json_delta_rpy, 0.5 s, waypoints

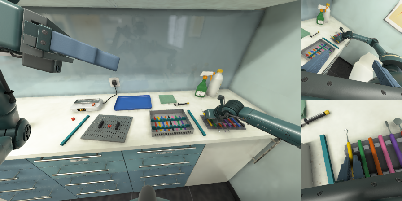R 571 -366 31, 58 -2 -81, -3 -100 0, 8. L 326 73 418, 20 -89 -41, -90 -33 27, 110. Base. Head -1 34. Camera 118 -2 468, 83 -2 -55, -3 -100 0

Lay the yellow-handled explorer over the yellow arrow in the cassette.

{"right": {"position": {"x": -5.4, "y": 60.4, "z": 50.8}, "rotation": {"roll": 0.0, "pitch": -0.1, "yaw": 1.1}, "grip": 0.00}, "left": {"position": {"x": -0.2, "y": 0.1, "z": 0.1}}, "base": {"forward": -0.1, "left": 0.1, "turn_left": 0.0}, "head": {"pan": 0.1, "tilt": -0.1}}
